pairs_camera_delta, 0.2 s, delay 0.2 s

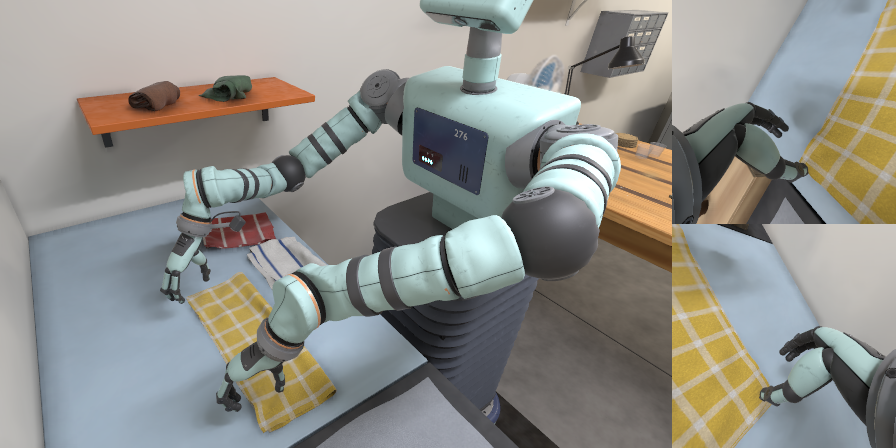R -286 126 806, 5 78 62, -58 53 -62, 53, tips 12 7 105, 18 72 105, 3 72 105. L -119 256 610, 9 82 57, 96 -23 18, 52, tips 13 -7 104, 18 -71 105, 3 -72 105. Base. Camera 1414, 3 -84 -53

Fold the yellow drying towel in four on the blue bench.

R: position x=+15 y=+7 z=-9 rotation rx=-2.5 ry=-12.1 rz=-6.5 grip=+6 thumb thumb_x=+0 thumb_y=-3 thumb_z=+0 index index_x=+0 index_y=+4 index_z=+0 middle middle_x=+0 middle_y=+3 middle_z=+0 | L: position x=+7 y=-19 z=+24 rotation rx=-0.3 ry=+10.4 rz=+10.1 grip=+6 thumb thumb_x=+0 thumb_y=+3 thumb_z=+0 index index_x=+0 index_y=-3 index_z=+0 middle middle_x=+0 middle_y=-2 middle_z=+0 | base forward=+0 left=+0 turn_left=+0.0
